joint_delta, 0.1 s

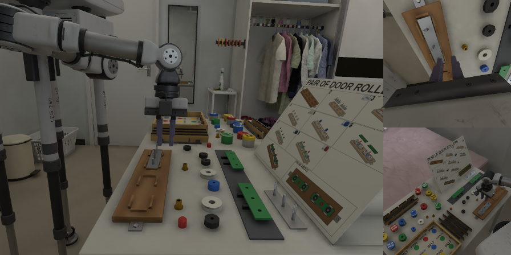R joints 93 102 -92 123 -87 84 -76, 591 -233 79, 2 -9 -100, 96 27 -1, 20. Torso joints 556. Base. Camera 792 -794 274, -22 94 -25, 97 23 4

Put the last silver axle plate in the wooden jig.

R435500491413482506479506 T498 B500500500
